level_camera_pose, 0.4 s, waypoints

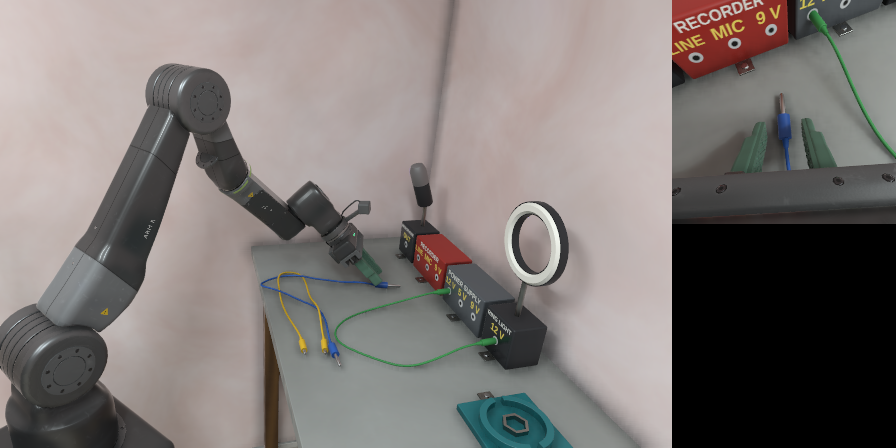R 119 520 961, 69 72 -6, -8 0 -100, 36. Base. Camera 1373, 2 39 92, 100 -6 0
R530630490569572494492500400036 B500500500

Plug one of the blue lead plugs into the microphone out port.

R532634490569572494492500400036
